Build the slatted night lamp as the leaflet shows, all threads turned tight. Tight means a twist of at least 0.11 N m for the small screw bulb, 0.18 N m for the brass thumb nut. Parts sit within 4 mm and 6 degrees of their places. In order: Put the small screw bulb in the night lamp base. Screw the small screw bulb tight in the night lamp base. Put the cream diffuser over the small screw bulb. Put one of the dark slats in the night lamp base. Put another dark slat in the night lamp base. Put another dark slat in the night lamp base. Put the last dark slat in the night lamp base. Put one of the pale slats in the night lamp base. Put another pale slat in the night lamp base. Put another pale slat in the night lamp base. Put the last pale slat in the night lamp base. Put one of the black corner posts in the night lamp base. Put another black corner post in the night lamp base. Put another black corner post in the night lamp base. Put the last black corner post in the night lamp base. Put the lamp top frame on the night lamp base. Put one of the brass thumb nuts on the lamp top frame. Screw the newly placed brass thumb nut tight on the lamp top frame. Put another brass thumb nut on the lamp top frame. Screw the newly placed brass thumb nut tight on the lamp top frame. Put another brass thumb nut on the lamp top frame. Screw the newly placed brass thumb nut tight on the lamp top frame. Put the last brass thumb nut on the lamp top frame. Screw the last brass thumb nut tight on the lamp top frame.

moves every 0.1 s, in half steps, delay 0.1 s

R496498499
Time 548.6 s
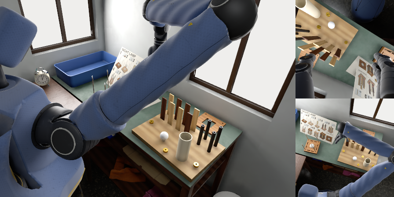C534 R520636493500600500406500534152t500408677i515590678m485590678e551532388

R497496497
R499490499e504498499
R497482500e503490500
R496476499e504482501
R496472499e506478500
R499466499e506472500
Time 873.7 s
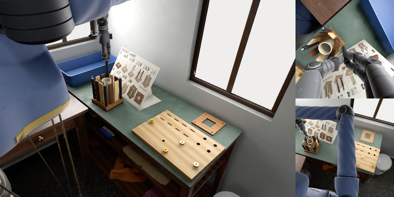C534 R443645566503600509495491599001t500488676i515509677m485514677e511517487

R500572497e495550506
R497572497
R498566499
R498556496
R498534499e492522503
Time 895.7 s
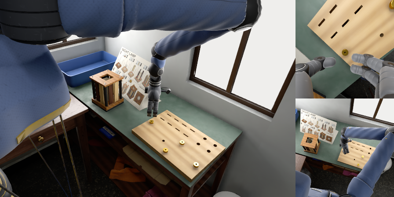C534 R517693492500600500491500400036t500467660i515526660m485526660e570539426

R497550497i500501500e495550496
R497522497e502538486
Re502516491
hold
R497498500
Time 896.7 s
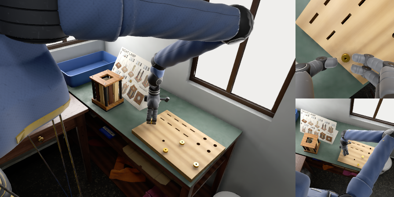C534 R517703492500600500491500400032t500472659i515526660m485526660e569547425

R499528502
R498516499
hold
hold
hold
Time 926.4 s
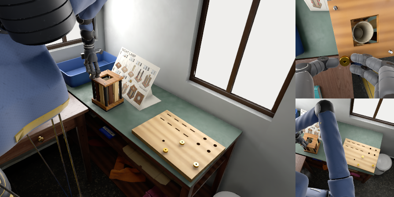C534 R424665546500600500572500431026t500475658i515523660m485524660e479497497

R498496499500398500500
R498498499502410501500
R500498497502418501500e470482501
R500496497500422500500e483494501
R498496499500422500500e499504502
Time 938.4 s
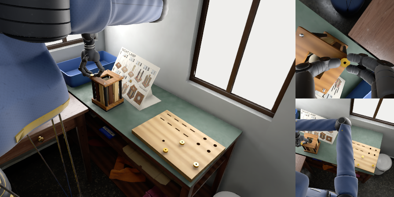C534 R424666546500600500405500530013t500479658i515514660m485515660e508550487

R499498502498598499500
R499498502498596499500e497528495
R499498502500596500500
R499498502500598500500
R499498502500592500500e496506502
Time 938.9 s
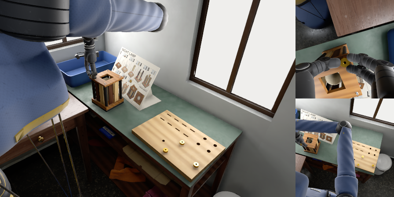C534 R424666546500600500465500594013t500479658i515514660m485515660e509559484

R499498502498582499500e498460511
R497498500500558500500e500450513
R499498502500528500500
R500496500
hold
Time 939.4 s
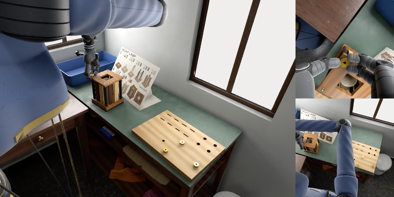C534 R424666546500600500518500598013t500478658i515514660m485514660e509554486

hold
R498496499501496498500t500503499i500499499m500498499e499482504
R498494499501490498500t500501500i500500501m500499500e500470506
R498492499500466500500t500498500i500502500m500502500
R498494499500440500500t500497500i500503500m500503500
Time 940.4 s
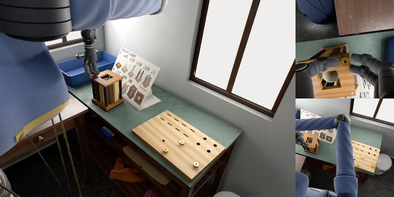C534 R424665546501600500436500577027t500473658i515523660m485522660e507542489

R497498500500400500500m500501500
R498496499500400500500e487454510
R498496499500398500500
R497496497500396500500e482456511
R497498497500398500500
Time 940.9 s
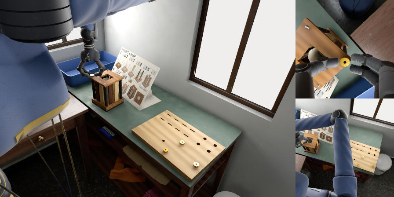C534 R424665546501600500400501492026t500474659i515524660m485524660e503530491

R498498499500400500500e479456509
R498498499499398502500
R497496500500398500500e471452509
R498498499500398500500
R498498499500402500500
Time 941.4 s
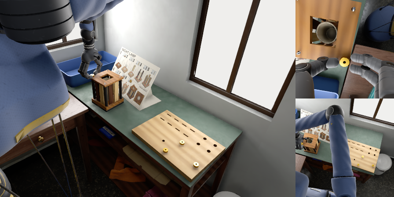C534 R424665546501600500450500413026t500475659i515524660m485524660e497517494

R498498499502414501500e500498500
R498496499502430501500e510516498
R500498497500462500500
hold
hold
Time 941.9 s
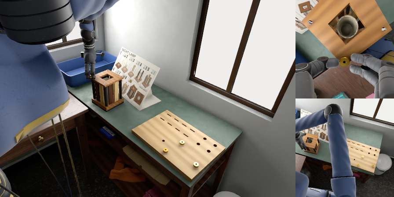C534 R424665546500600500508500400026t500475659i515524660m485524660e494513494

Rt500501500i500499500m500499500
R497502500t500505500i500495500m500495500
R499504502t500505500
R497502500500502500500t500501500i500495500m500495500
Rt500498500i500495500m500495500
R497500497500504500500i500495500m500495500
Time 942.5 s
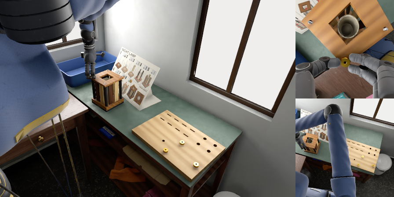C534 R424666546500600500507500400018t500478659i515519660m485519660e494514495

R498498499i500495500m500495500
R498498499500502500500i500501500m500495500
R498498499500504500500t500502500i500499500m500499500
R499498502500516500500t500507497i500495497m500496497
R499498502500528500500t500511495i500491495m500493495
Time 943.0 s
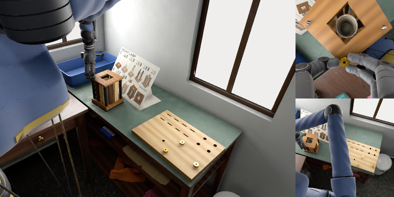C534 R424666546500600500504500400016t500476659i515516661m485513661e495515494

R498498499500540500500t500510495m500492495
R498496499500548500500t500510496i500491496m500491496
R498496499500548500500i500490496
R498496499500550500500t500512494i500489495m500490495
R498498499500550500500t500513493m500489494
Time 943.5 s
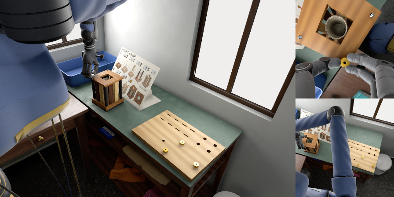C534 R424666546500600500463500407012t500479658i515514660m485513660e500522493

R498498499498550499500t500514493i500488494
R498498499500550497500
R497498500501550498500e506522500
R497496497500550500500
R497496497500548500500
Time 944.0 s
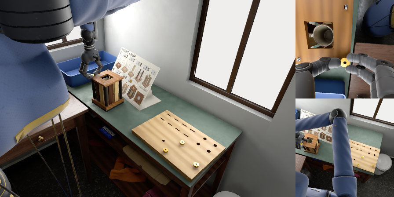C534 R424666546500600500424500435011t500480658i515514660m485513660e502529492

R498498499500548500500
R498498499500550500500
R496496499500550500500t500512494i500489495e507520495
R496498499500548500500t500513493i500489494
R496498499500548500500i500488494
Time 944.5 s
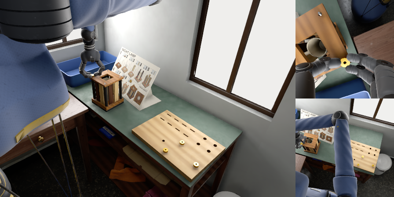C534 R424666546500600500404500472011t500480658i515514660m485513660e505534491

R496496499500550500500t500512493i500489494
R497498500500550500500t500513493i500488494
R497498500500550500500
R496496499498550499500e498520499
R497496500498550499500t500512493i500489494
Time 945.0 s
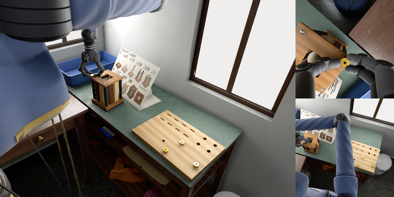C534 R424666546500600500402500519011t500480658i515514660m485513660e507540489

R496498499501550498500t500510495i500491496m500492496e501506498
R496498499501548498500t500512494i500490495m500491495e492484506
R497496500500542500500t500511494i500491495
R497496500500534500500t500512494i500490495
R497498500500520500500t500513492i500489494m500489494e501504498
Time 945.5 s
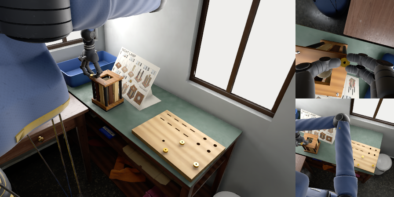C534 R424666546500600500422500562011t500479658i515513660m485513660e507541489

Rt500514492
hold
hold
R497494500500498500500t500507496i500494497m500494497
R497492500500492500500t500499500i500499500m500499500
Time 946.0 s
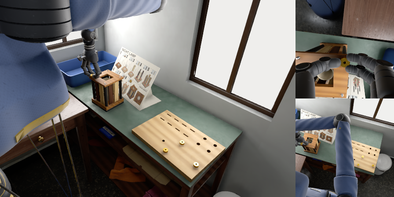C534 R424666546500600500425500566011t500479658i515513660m485513660e507541489

R497492500498470499500t500499500i500501500m500501500
R498492499500442500500t500498500i500503500m500503500
R498494499500420500500t500497499i500503499m500504499
R498498499501406498500t500494500i500509499m500510499e482456511
R497498497500402500500t500496500i500509499m500511500
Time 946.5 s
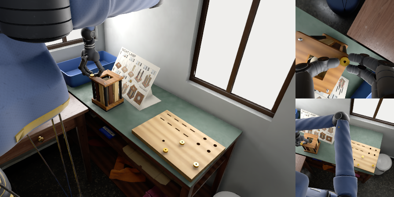C534 R424665546500600500403500523019t500475658i515518661m485516660e506536490

R497498497500402500500t500501500i500506500m500507500
R498498499500400500500i500501500m500502500e481456510
R500498500500398500500m500499500
R498496499500408500500
R497498497500424500500e478466507
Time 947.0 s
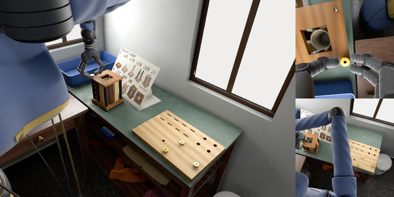C534 R424665546500600500425500434027t500475658i515524660m485524660e500523493

R498498499500456500500
R498498499502484501500
hold
R498498499500500500500
hold
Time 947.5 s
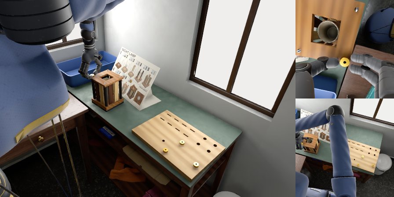C534 R424665546500600500446500416026t500475658i515524660m485524660e497518494

Rt500502500i500498500m500498500
R496500499t500504500i500495500m500495500
R497502500t500504500
R497502500500502500500t500504500i500495500m500495500
R497500497500504500500t500498500i500495500m500495500
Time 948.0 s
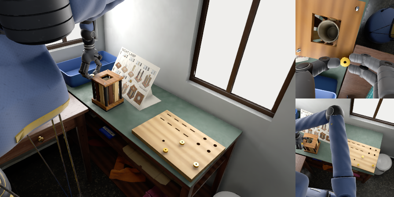C534 R424666546500600500446500416019t500478658i515519660m485519660e497518494

R497500497i500495500m500495500
R498500499500502500500i500501500m500495500
Ri500502500m500495500
R498498499500504500500t500502500i500499500m500499500
R498498499500514500500t500506498i500495498m500497498
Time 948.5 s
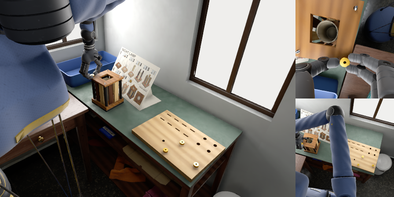C534 R424666546500600500443500418017t500476659i515518660m485513661e497519494

R498498499500524500500t500510496i500491496m500494496
R498498499500536500500
R498498499500544500500t500509495m500493496
R498496499500548500500t500510495i500493497m500492496
R498496499500548500500t500511494i500492496m500491495
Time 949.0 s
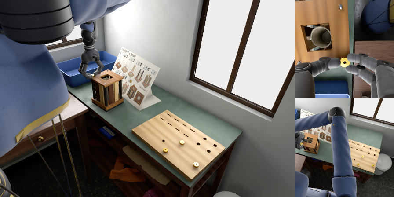C534 R424666546500600500421500438012t500479658i515515659m485513659e500523493

R498498499500548497500t500512494i500491496m500490495
R497498500500548497500t500513493i500490495m500489494
R496496499500538500500e504514498
R497496500500524500500
R498496499500518500500
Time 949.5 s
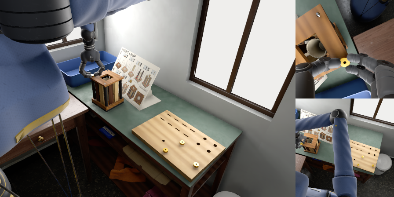C534 R424666546500600500404500473012t500479658i515514659m485513659e502529492

R497496500500518500500
R497498500500518500500
R497496500500518500500
R498498499500498500500
hold
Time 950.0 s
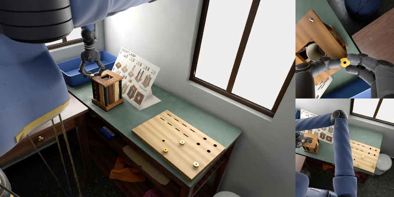C534 R424666546500600500401500483011t500480658i515514659m485513659e503531491

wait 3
Rt500511495i500492496m500491496
Rt500504498i500496498m500496498
Rt500499500i500501500m500501500
Rt500498500i500502500m500502500
Rt500497500i500503500m500503500
Rt500496500i500504500m500503500
Rt500492500i500511500m500512500
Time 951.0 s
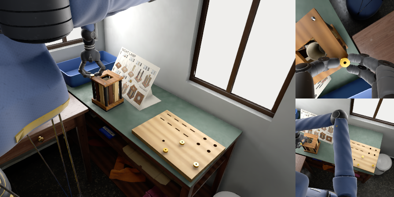C534 R424666546500600500402500482018t500476658i515517660m485516660e503530491

Rt500495500i500512500
Rt500498500i500508500m500507500
Ri500502500
R496496499i500499500
R496476499t500501501
